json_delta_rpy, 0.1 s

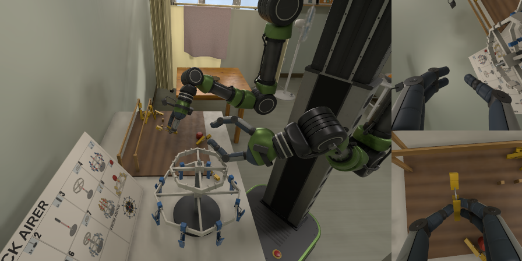R 447 -385 115, 27 -28 -92, -61 -79 6, 6, tips 0 -12 145, 12 10 146, -12 12 146. L 540 -39 334, 42 -91 -2, 45 23 -86, 28, tips 0 23 145, 12 -22 147, -12 -22 146. Base. Camera 869 262 662, -53 -61 -58, -77 64 3

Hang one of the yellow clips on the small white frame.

{"right": {"position": {"x": 1.0, "y": 2.5, "z": 2.5}, "rotation": {"roll": -3.0, "pitch": -2.5, "yaw": 5.5}, "grip": 0.00}, "left": {"position": {"x": -6.8, "y": -14.8, "z": -2.6}, "rotation": {"roll": -4.0, "pitch": 5.2, "yaw": 1.4}}}
